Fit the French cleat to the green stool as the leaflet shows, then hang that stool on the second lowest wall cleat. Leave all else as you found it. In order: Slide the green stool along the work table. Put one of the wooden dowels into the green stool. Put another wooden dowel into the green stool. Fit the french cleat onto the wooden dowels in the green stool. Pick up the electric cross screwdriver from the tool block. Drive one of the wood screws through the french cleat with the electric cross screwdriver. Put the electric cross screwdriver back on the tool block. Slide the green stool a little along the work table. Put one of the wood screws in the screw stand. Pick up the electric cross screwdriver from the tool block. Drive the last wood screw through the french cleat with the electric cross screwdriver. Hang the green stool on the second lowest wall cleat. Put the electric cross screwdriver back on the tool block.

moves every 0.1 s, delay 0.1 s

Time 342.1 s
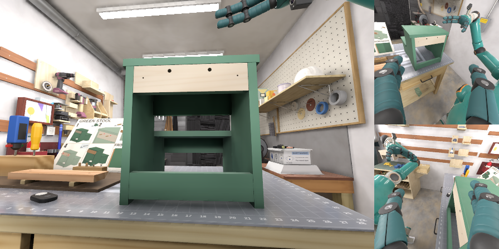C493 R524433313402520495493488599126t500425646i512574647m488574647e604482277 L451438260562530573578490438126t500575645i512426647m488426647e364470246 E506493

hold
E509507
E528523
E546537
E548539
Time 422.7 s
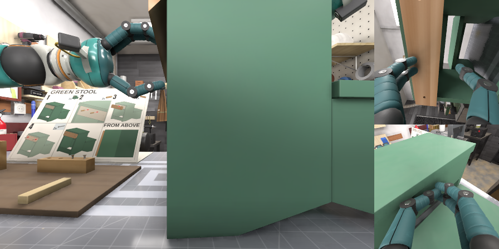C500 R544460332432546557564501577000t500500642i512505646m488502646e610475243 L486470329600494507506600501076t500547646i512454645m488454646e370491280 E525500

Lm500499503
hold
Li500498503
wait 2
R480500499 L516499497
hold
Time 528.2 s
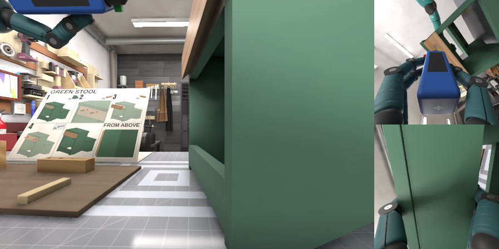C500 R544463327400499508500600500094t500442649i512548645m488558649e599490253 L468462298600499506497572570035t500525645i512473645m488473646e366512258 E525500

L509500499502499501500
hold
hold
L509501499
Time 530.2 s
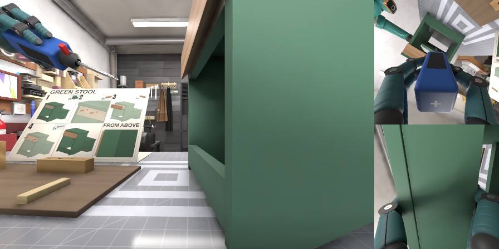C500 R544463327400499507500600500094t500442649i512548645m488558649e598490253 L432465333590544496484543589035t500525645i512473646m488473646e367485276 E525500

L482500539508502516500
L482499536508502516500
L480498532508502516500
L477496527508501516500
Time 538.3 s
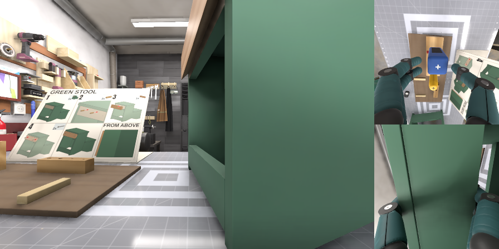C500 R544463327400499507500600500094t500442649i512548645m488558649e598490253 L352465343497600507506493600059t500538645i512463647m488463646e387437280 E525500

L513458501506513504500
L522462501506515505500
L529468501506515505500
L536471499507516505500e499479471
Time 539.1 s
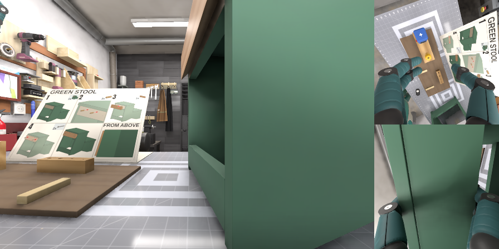C500 R544463327400499507500600500094t500442649i512548645m488558649e598490253 L376437342490596527546480586059t500538645i512463647m488463646e391423266 E525500

L538483486508516505500e492499477
L535487485508516505500e485507483
L532491484508516506500e482512487
L529494483509516506500
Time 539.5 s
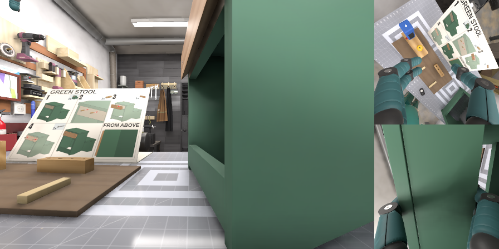C500 R544463327400500507500600500094t500442649i512548645m488558649e598490253 L393429336490591541567476570059t500538645i512463647m488463646e387423255 E525500

L527499484509515506500
L525503485510514506500
L523506486510514506500e483518492
L523509488510514507500e482523502
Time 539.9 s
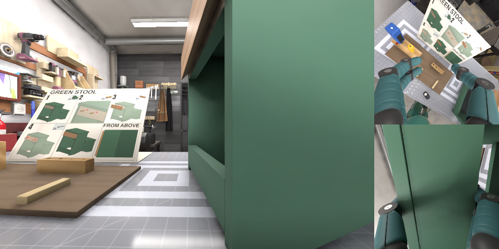C500 R544463327400499507500600500094t500442649i512548645m488558649e598490253 L406429329492582556584475549059t500538645i512463647m488463646e380428248 E525500

L523511490511513507500e484523502
L522512491511513507500
L522513492511513507500e489517495
L522513494512512508500e489518502
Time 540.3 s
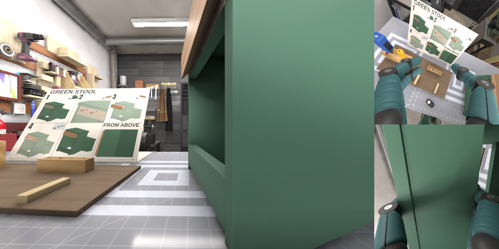C500 R544462327400499507500600500094t500442649i512548645m488558649e598490253 L416433325496571570594479527059t500538645i512463647m488463646e373437247 E525500

L523512494512511508500e491516501
L523510494512511508500e494511495
L522508495512511508500e496508493
L519504495511510507500e497506495
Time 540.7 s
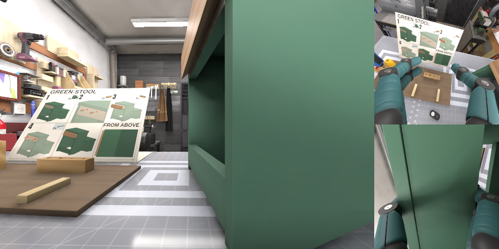C500 R544462327400500507500600500094t500442649i512548645m488558649e598490253 L428438323502554584599490504059t500538645i512463647m488463646e369445246 E525500

L515502496508507506500
L511500497506505504500
L508500498505504503500
L504500498503503502500
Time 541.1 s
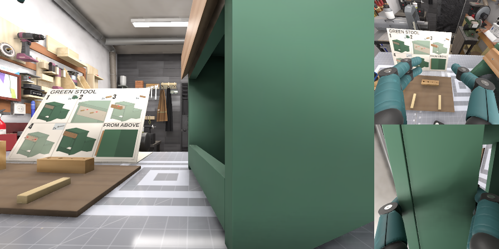C500 R544462327400499507499600500094t500442649i512548645m488558649e598490253 L434439321506545589600498494059t500538645i512463647m488463646e368445246 E525500

L502499499502502501500
L501500500
hold
hold
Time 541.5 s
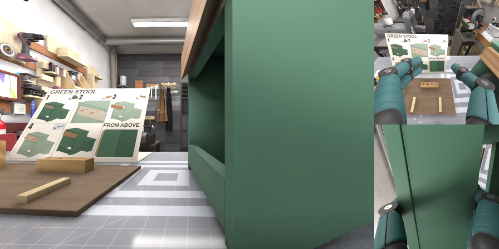C500 R544462327400499507500600500094t500442649i512548645m488558649e598490253 L436438321508542591600500491059t500538645i512463647m488463646e368446245 E525500

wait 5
L499499501
hold
hold
R498493501500501501500
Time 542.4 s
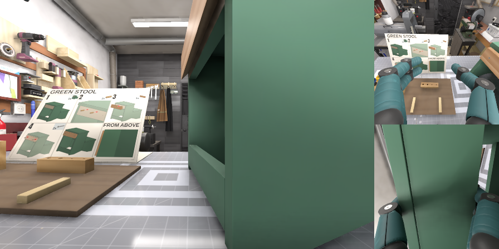C500 R544462327400499507500600500094t500442649i512548645m488558649e598490253 L436438321508542590600500491059t500538645i512463647m488463646e368446246 E525500

R498486501500501502500
R498480501500501503500
R498474500500501503500 L499500499
R498470497501500503500
R499467496501500502500
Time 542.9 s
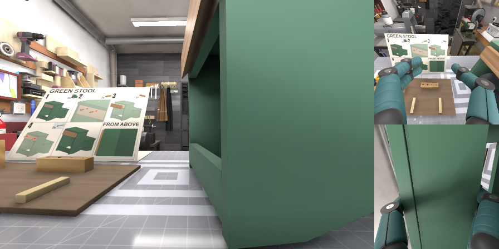C500 R544458328400496508496600500094t500447650i512553644m488563647e598488254 L436438321508542590600500491059t500538645i512463647m488463646e368446245 E525500

R499470497500501502500
R499474497499502502500
R499478496497508498500
R499477494496514495500
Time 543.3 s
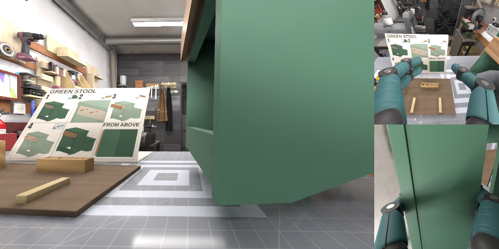C500 R543449328401492510492600501094t500447650i512553644m488563647e599486253 L436438321508542590600500491059t500538645i512463647m488463646e368446245 E525500

R499478492496518494500
R498482490495519494500
R499486489494519493500
R500484489496518493500e525479470
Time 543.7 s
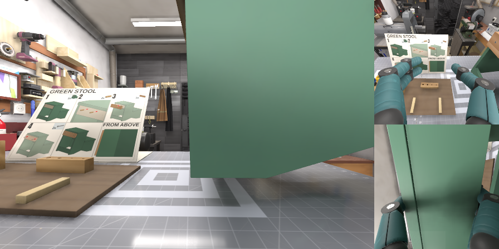C500 R542445326406501535499600496094t500448650i512554644m488564647e611484242 L436438321508542590600500491059t500538645i512463647m488463646e368446245 E525500

R502485489497518494500e523474469
R504485489498518495500e521469468
R507486490498519495500e518465467
R511485491498519494500e514461467
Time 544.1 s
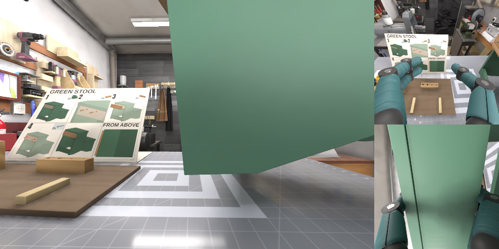C500 R543443323417509556505599491094t500448650i512554644m488563647e618477232 L436438321508542590600500491059t500538645i512463647m488463646e368446245 E525500

R516484492499519494500e510458467
R520482492500519495500e507460467
R523481492500518495500e503463470
R525481493500518495500e500467473
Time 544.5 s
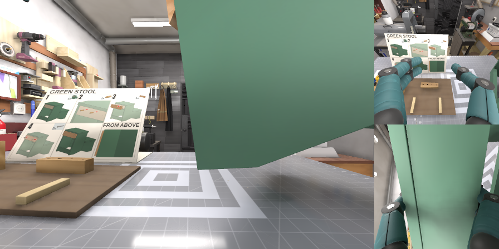C500 R550441321437516576509599487094t500448650i512554644m488563647e623462217 L436439321508542590600500491059t500538645i512463647m488463646e368446245 E525500

R527480494500519495500e499473476
R526482493501518496500e499481480
R525484493502518496500e499487485
R524486494502518496500e499492491
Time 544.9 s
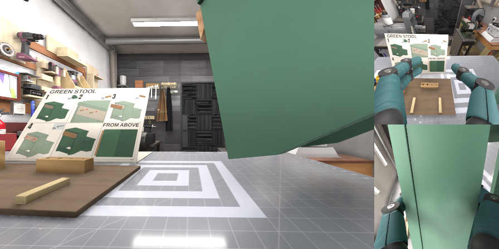C500 R564438319465518592510598485094t500448650i512554644m488563647e623451204 L436438321508542590600500491059t500538645i512463647m488463646e368446245 E525500

R520489493503518497500e499495494
R516491493505518498500e500498497
R510493492506518499500e500500503
R507497492507517499500e500502507
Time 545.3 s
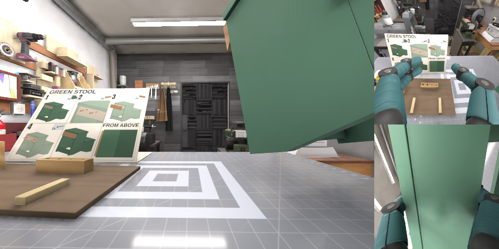C500 R574438317491512599508599489094t500448650i512554644m488563647e624452203 L436439321508542590600500491059t500538645i512463647m488463646e367446245 E525500

R505498492508517500500e499503512
R504495492509516501500e498504516
R503491492509513501500e498501513
R503491493507511501500
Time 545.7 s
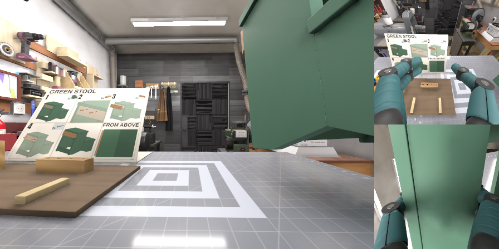C500 R577440314513501599504600498094t500448650i512554644m488564647e624454207 L436438321508542590600500491059t500538645i512463647m488463646e367446245 E525500

R503489495505508501500
R501488496504505500500
R500489497503503499500
R499490497503502500500
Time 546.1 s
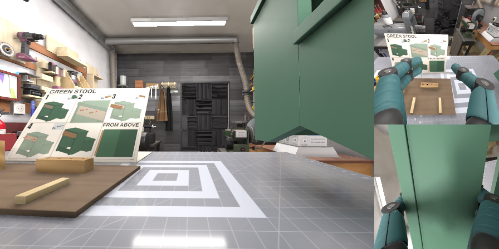C500 R580440313526494596502600505094t500448650i512554644m488564647e623455212 L436438321508542590600500491059t500538645i512463647m488463646e368446245 E525500

hold
hold
hold
B499501504
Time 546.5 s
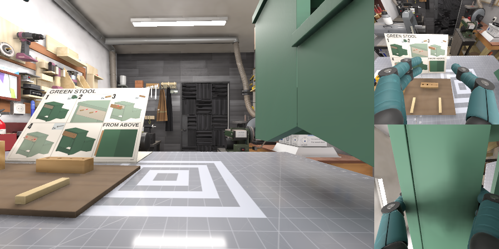C500 R580440313527494596501600506094t500448650i512554644m488564647e623455212 L436438321508542590600500491059t500538645i512463647m488463646e368446245 E525500

B497502510
B494502518
B492503526
B490505533
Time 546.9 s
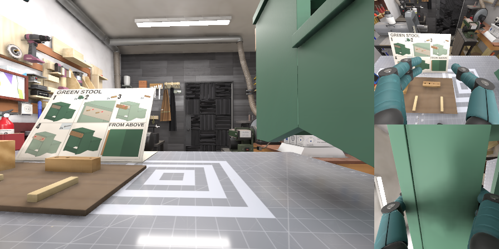C500 R580440313527494596502600506094t500448650i512554644m488564647e623455212 L436438321508542590600500491059t500538645i512463647m488463646e367446245 E525500

B488506539
B486507545
B484507551
B482508557
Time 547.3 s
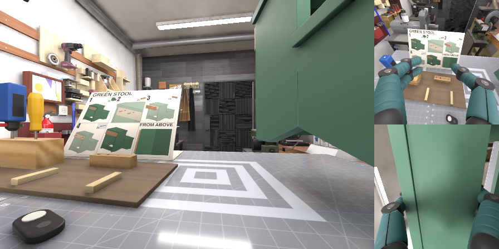C500 R580440313527494596502600506094t500448650i512554644m488564647e623455212 L436438321508542590600500491059t500538645i512463647m488463646e368446245 E525500

B480508563
B479509568
B478510571
B477510575
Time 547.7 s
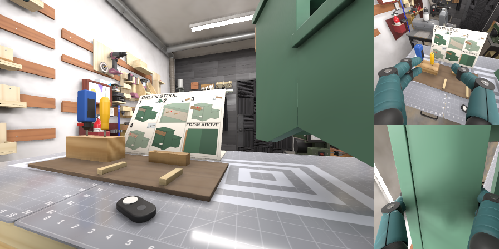C500 R580440313527494596502600506094t500448650i512554644m488564647e623455212 L436438321508542590600500491059t500538645i512463647m488463646e368446245 E525500

B476510577
B475510579
B474511580
B474511583
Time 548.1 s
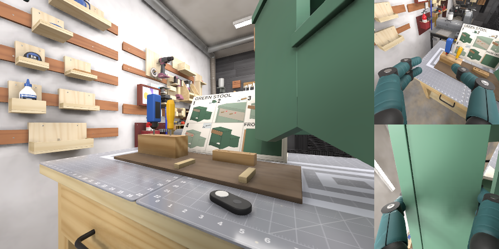C500 R580440313527494596502600506094t500448650i512554644m488564647e621455215 L436438321508542590600500491059t500538645i512463647m488463646e365446240 E525500

B474511582
B474510582
B475510580
B476510579
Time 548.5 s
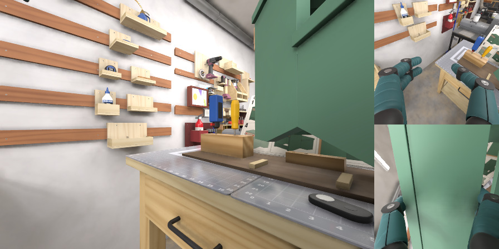C500 R580440313527494596502600506094t500448650i512554644m488564647e622455215 L436439321508542590600500491059t500538645i512463647m488463646e365446240 E525500

B477510575
B477510572
B478510569
B480509564
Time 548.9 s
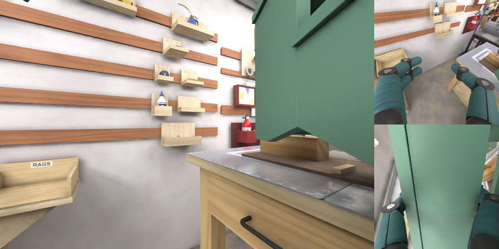C500 R580440313527494596502600506094t500448650i512554644m488564647e622455215 L436439321508542590600500491059t500538645i512463647m488463646e366446241 E525500

B482508559
B483507553
B485506548
B487506542
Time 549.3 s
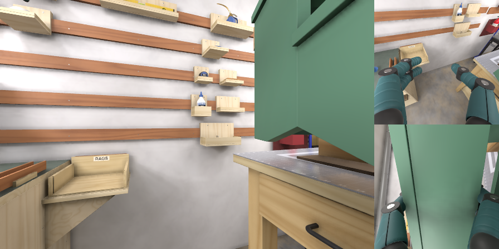C500 R580440313527494596501600506094t500448650i512554644m488564647e622456214 L436438321508542590600500491059t500538645i512463647m488463646e366446242 E525500

B490505535
B492504528
B494503520
B496502513
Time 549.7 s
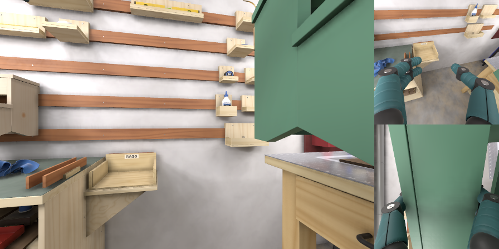C500 R580440313527494596501600506094t500448650i512554644m488564647e623455213 L436438321508542590600500491059t500538645i512463647m488463646e367446244 E525500

B498501506
hold
hold
hold
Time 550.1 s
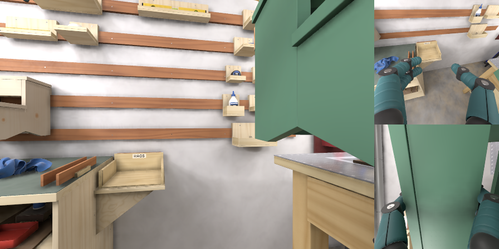C500 R580440313527494596501600506094t500448650i512554644m488564647e623455212 L436438321508542590600500491059t500538645i512463647m488463646e368446245 E525500

hold
hold
R498494498500500500500 E497500
E487500
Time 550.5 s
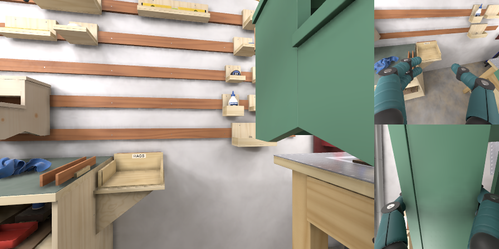C500 R580440313527494596502600506094t500448650i512554644m488564647e623455212 L436438321508542590600500491059t500538645i512463647m488463646e368446245 E525500

E478500
E479500
hold
hold
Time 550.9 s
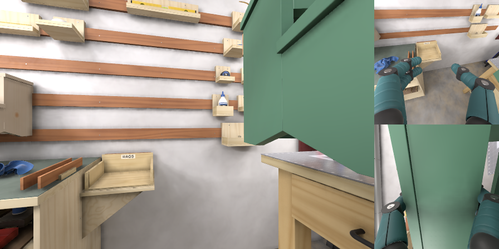C500 R574442319520495598501600505094t500448650i512554644m488564647e624456222 L429438316501542591600500499059t500538645i512463647m488463646e367446235 E521500

hold
hold
hold
hold
hold
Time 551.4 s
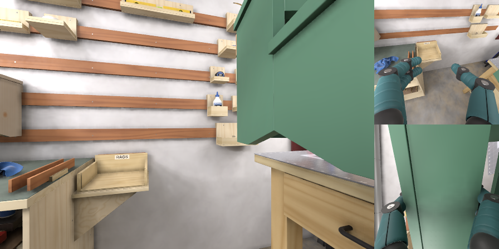C500 R572442320519495598501600505093t500448650i512554644m488564647e624456223 L428438315500542591600500500059t500538645i512463647m488463646e367446233 E520500

B503501501
B509503505
B517506510
B526510514
B533513518
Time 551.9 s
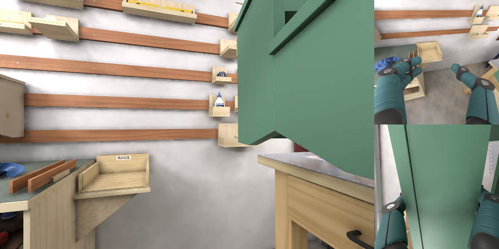C500 R573442319519495598501600505093t500448650i512554644m488564647e624456226 L428438315500542591600500500059t500538645i512463647m488463646e366446235 E520500

B540516523
B546519526
B551521528
B555523531
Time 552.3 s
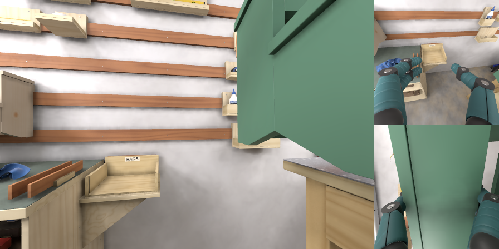C500 R572442320519495598501600504093t500448650i512554644m488564647e624456223 L428438315500542591600500500059t500538645i512463647m488463646e367446233 E520500

B559524534
B561525535
B562526535
B562526536
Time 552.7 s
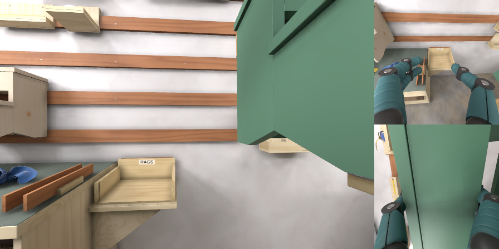C500 R572442320519495598501600504093t500448650i512554644m488564647e624456229 L428438315500542591600500500059t500538645i512463647m488463646e366446235 E520500

B562526536
B561525534
B559524533
B555522531
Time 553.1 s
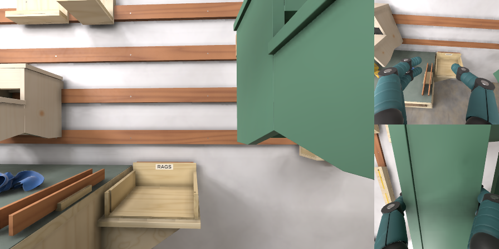C500 R572442320519495598501600505093t500448650i512554644m488564647e624456228 L428438315500542591600500500059t500538645i512463647m488463646e366446235 E520500

B550520529
B545518526
B538516522
B532513518
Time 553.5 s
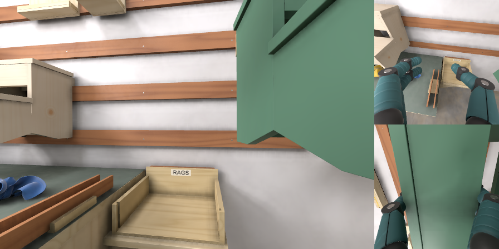C500 R572442320519495598501600505093t500448650i512554644m488564647e624456226 L428438315500542591600500500059t500538645i512463647m488463646e366446234 E520500

B524509514
B517506509
B509503505
hold
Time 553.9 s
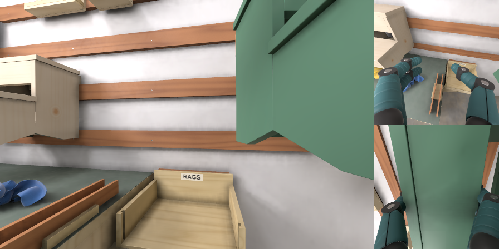C500 R572442320519495598501600505093t500448650i512554644m488564647e624456223 L428439315500542591600500500059t500538645i512463647m488463646e367446233 E520500

R498488494
hold
hold
hold
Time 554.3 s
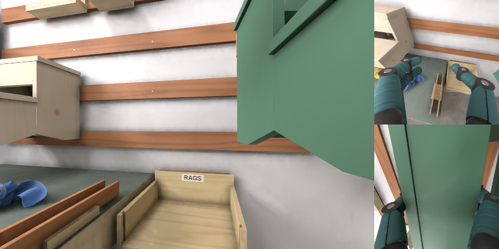C500 R572442320519495598501600505093t500448650i512554644m488564647e624456223 L428438315500542591600500500059t500538645i512463647m488463646e367446233 E520500

hold
hold
hold
hold
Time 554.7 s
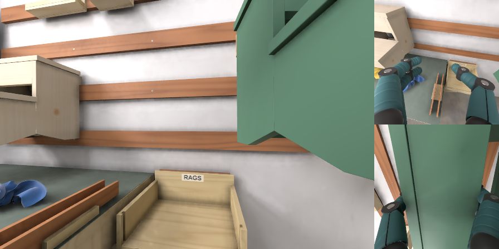C500 R572442320519495598501600505093t500448650i512554644m488564647e624456223 L428438315500542591600500500059t500538645i512463647m488463646e367446233 E520500

hold
R503491512500502500500
R506486525500505500500
R508482530501506499500
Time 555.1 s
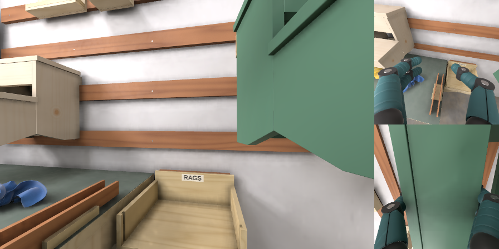C500 R574443324521497598500600503093t500448650i512554644m488564647e622457228 L428438315500542591600500500059t500538645i512463647m488463646e367446233 E520500

R507478528502506499500e488495521
R506478526502506499500e486494521
R505478525501506499500e486495521
R504478524502505500500e486495519
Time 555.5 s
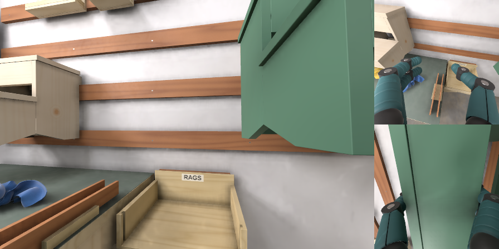C500 R578439338530497595502600502093t500448650i512554644m488564647e617456237 L428438315500542591600500500059t500538645i512463647m488463646e367446233 E520500

R504483524501503500500e487495516
R502484521e490497512
R502484517502501499500e491498510
R500486512e493499508
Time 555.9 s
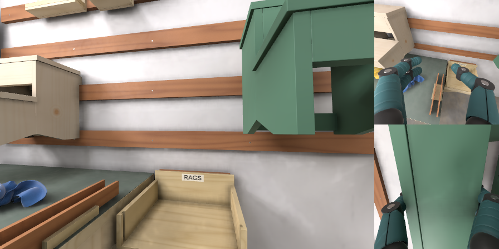C500 R582437349535498594502600502093t500448650i512554644m488564647e612457244 L428438315500542591600500500059t500538645i512463647m488463646e367446233 E520500

R499487509e495497505
R498487506e496496503
R498485503e497496502
R497485499e498496500
